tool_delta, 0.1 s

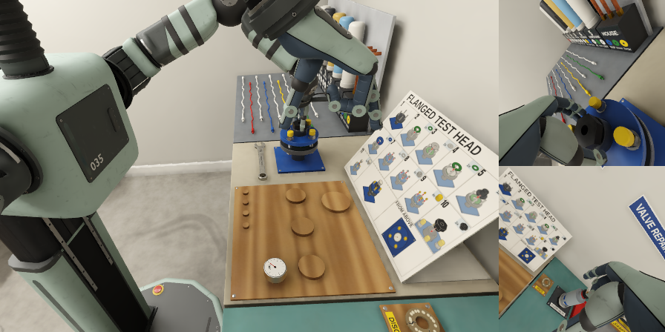R 81 147 276, -1 100 0, 99 1 -12, 61, tips 13 -11 103, 13 89 104, 5 37 62, -9 34 56. L 142 436 814, 0 100 0, 1 0 -100, 56, tips 12 -5 104, 20 -74 105, 5 -74 105, -8 -34 55. Base. Camera 573, -4 59 81, 100 6 0

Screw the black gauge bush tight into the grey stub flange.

R501498499500500500499t500500500i500499501m500500500r500500500 L499498499500500500497t500497500i500503500m500502500r500500500 B500500500
